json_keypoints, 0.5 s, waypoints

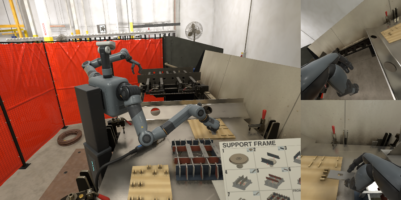R 443 -589 127, 43 26 -86, 41 -91 -8, 9, tips 18 29 123, 25 64 125, 6 45 64, -14 43 56. L 515 240 425, 0 -1 -100, -92 39 0, 45, tips 17 -16 123, 26 -78 125, 6 -77 125, -15 -78 121. Base. Camera -541 -1021 714, 65 68 -34, 70 -71 -5
{"right": {"points": [390.8, -620.5, 230.3, 436.6, -575.5, 127.9, 448.4, -602.0, 125.7], "thumb": [18.1, 29.0, 123.5], "index": [25.1, 64.3, 124.6], "middle": [5.6, 44.8, 63.5], "ring": [-13.6, 43.3, 56.1]}, "left": {"points": [515.1, 241.3, 544.8, 485.0, 252.9, 424.7, 544.8, 227.9, 424.8], "thumb": [17.2, -16.2, 123.2], "index": [26.4, -77.8, 124.6], "middle": [5.6, -77.3, 124.8], "ring": [-15.4, -78.1, 120.6]}, "base": [0.0, 0.0, 0.000]}

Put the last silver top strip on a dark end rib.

{"right": {"points": [203.8, -656.6, 226.6, 247.2, -610.3, 124.2, 256.6, -627.9, 122.2], "thumb": [24.1, 57.1, 113.2], "index": [23.1, 37.6, 112.7], "ring": [-13.4, 43.3, 56.0]}, "left": {"points": [514.8, 241.5, 544.8, 484.8, 253.2, 424.7, 544.7, 228.2, 424.9], "thumb": [17.1, -16.3, 123.2], "index": [26.6, -78.5, 124.6], "middle": [5.6, -77.5, 124.8], "ring": [-15.4, -78.1, 120.4]}, "base": [0.2, 0.0, 0.000]}
